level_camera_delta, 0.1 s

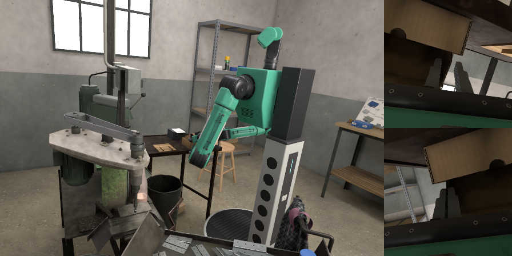R 183 565 1781, -46 38 80, -88 -8 -47, 2. L 48 564 1696, -51 37 77, -80 11 -59, 24. Base. Camera 836, 3 27 96, 100 -9 0

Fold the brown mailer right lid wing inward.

R500500500500500500498 L510491479499502500500 B500500500
